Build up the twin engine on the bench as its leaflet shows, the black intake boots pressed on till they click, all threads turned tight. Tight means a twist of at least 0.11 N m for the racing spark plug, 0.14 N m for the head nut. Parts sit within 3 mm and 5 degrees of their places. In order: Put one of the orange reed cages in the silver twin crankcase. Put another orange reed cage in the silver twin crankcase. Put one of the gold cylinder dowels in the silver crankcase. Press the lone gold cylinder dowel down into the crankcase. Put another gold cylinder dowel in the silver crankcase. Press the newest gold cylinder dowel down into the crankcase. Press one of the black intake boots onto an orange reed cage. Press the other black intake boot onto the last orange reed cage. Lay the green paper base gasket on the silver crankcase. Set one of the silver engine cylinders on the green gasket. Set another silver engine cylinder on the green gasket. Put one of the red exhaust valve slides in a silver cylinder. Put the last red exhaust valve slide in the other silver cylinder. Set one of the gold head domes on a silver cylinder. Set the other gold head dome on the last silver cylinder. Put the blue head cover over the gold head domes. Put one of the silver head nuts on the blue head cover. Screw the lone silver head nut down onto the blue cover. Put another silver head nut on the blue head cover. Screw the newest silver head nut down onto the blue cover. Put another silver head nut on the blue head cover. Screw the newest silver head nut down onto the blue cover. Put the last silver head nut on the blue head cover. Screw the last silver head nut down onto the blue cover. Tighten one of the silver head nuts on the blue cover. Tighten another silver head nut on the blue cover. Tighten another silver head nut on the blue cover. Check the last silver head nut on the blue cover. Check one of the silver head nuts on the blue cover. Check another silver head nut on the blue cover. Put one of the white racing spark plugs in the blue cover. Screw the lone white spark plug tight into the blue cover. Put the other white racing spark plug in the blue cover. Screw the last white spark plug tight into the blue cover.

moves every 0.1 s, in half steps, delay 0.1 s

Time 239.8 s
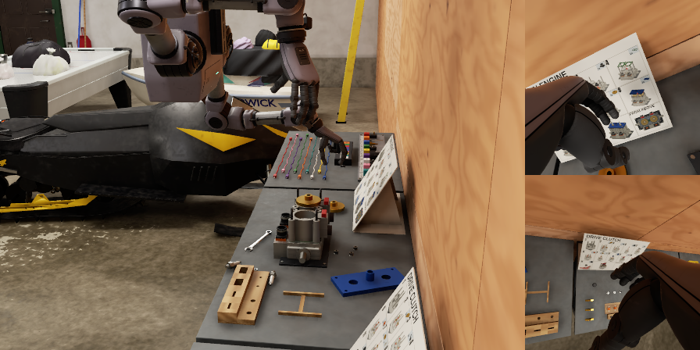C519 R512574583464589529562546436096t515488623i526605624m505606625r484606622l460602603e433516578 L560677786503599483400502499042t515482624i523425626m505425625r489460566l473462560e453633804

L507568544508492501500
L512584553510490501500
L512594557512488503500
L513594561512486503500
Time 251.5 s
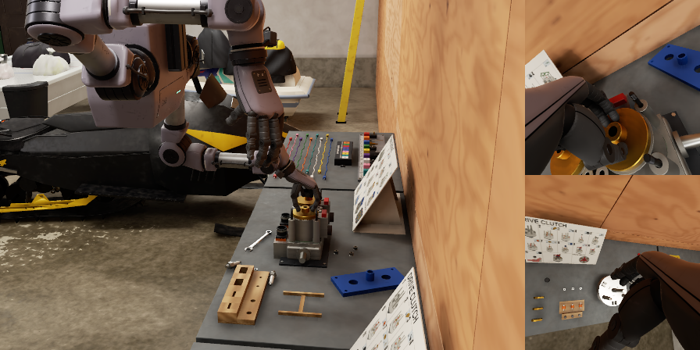C519 R491574512464589529561546436096t515488623i526605624m505606625r484606622l460602603e412516507 L529693714500600500401500490024t515471623i522432624m505432623r489460564l473462558e423639716

Lt499513503i501492502m500492503l500500503
L502494500t499515502i501491501m500491502
L498480500t499512501i501494501m500497501
L498466500502504500500t500505500i500499500
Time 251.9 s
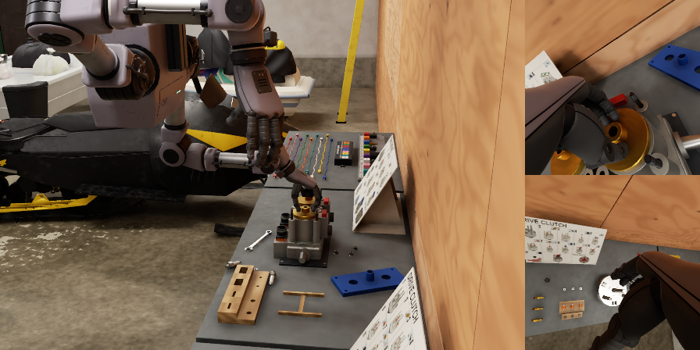C519 R491574512464589529561546436096t515488623i526605624m505606625r484606622l460602603e412516507 L529692714500600500401500490038t515479625i523427626m505426626r489460566l473463560e423639716

L500456500502512500500t501500500i500499500m500499500
L500458500500516500500t500497500
L500470502500514500500
L500484500500510500500
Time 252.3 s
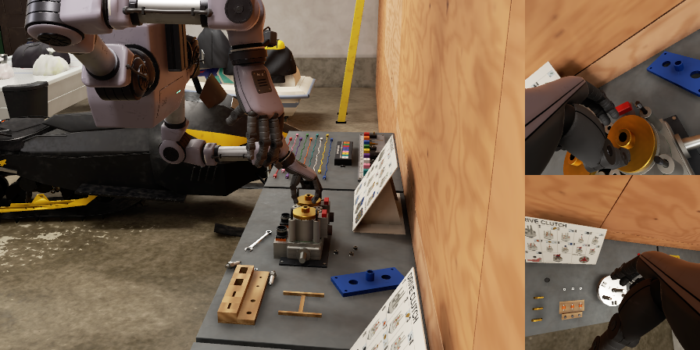C519 R491574512464589529561546436096t515488623i526605624m505606625r484606622l460602603e412516507 L529684714501600500400501497043t515483625i523424626m505425626r489460566l473463560e423638720

L500492498i500501500
hold
hold
hold
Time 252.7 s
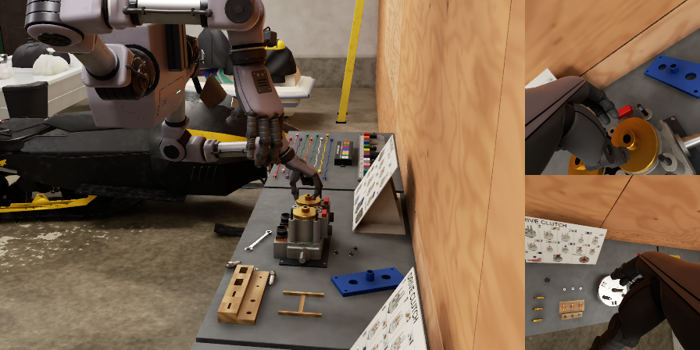C519 R491574512464589529561546436096t515488623i526605624m505606625r484606622l460602603e412516507 L529682714501600500400501501042t515482625i523425626m505424626r489460566l473463560e423637723

B502498500
B509489500
B519476499
B527464499
B533456499
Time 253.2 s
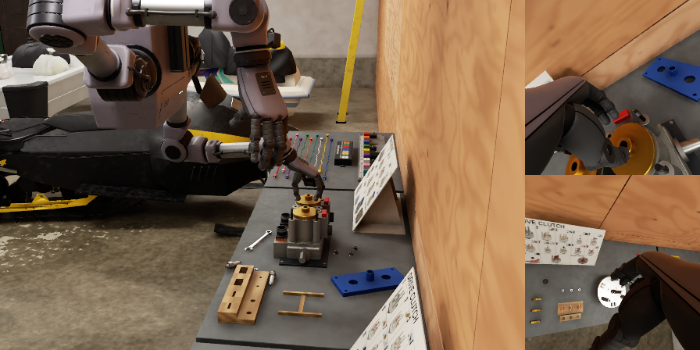C519 R493574508464589529561546436096t515488623i526605624m505606625r484606622l460602603e415516502 L531682710500600500400500501042t515482625i523425626m505424626r489460566l473463560e426637718

B535455499
B534457499
B530461499
B523470499
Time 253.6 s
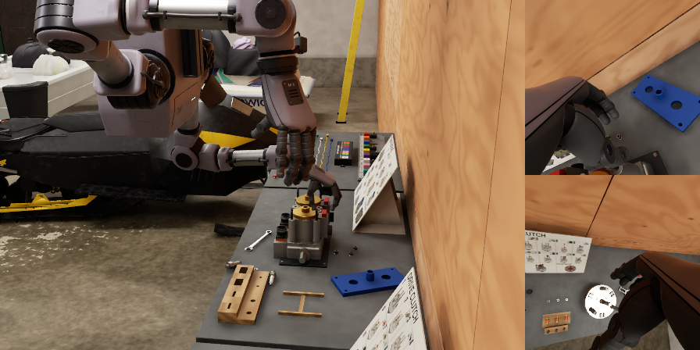C519 R504574486465589529561546435096t515488623i526605624m505606625r484606622l460602603e425516482 L543682688501600500400501501042t515482625i523425626m505424626r489460566l473463560e438637697

B513483500
hold
hold
hold
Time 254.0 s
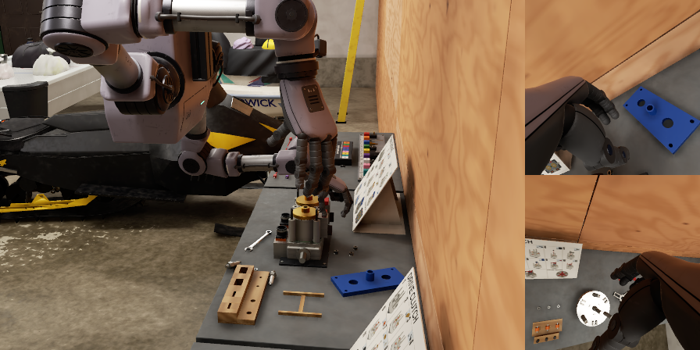C519 R510573476465589529561546435096t515488623i526605624m505606625r484606622l460602603e431516472 L549682677501600500400501501042t515482625i523425626m505424626r489460566l473463560e443637687

hold
hold
hold
L513516493500504500500
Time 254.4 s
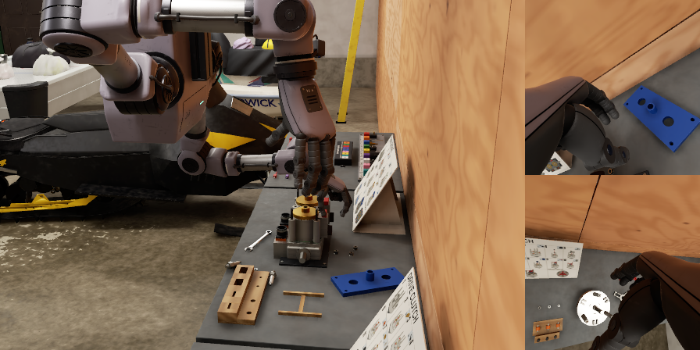C519 R509574477465589529561546435096t515488623i526605624m505606625r484606622l460602603e430516472 L548682679501600500400501501042t515482625i523425626m505424626r489460566l473463560e443637688

L529536484500508500500
L548556472500512500500
L560570465500516500500
L565576461500516500500
